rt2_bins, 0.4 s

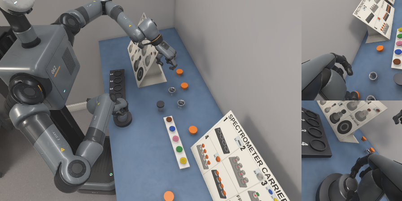R 312 13 874, 5 2 -100, 63 77 5, 14, tips 16 25 108, 26 66 109, 6 45 63, -14 43 56. L 550 198 1035, 0 0 -100, -92 40 0, 22, tips 18 -19 108, 26 -73 109, 6 -44 75, -13 -40 67. Camera 562 -609 1768, -9 62 -78, 100 7 -6

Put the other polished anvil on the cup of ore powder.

0 128 128 128 128 128 128 215 126 115 132 129 141 134 128 128 128 128 128 128 128 128 128 128 128 128 195 128 128 128 128 128 128 128 128 128 128 128 128
